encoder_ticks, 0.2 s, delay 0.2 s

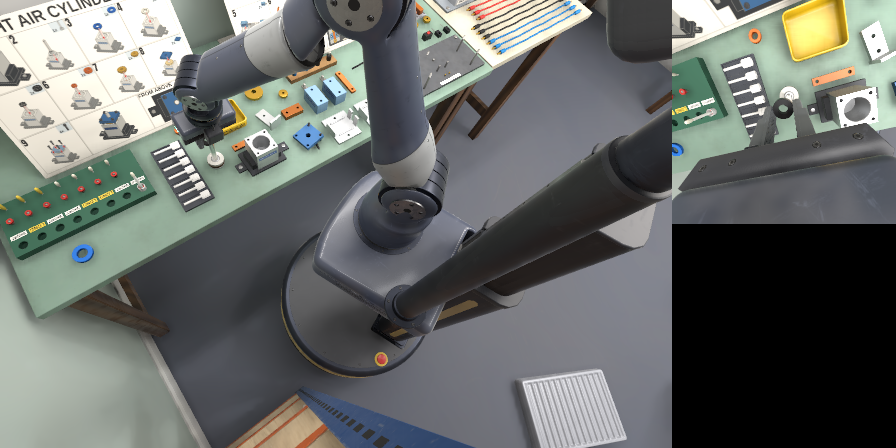R joints -15 31 101 -14 38 48, 491 81 910, 23 -9 -97, -39 -92 0, 27. Torso joints 491. Base. Camera 76 396 1608, 10 -40 -91, -85 -52 13
1878,2402,3193,1890,2476,2598,27,491,0,0,2048

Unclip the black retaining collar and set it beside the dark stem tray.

1778,2449,3104,1919,2554,2668,19,491,0,0,2048
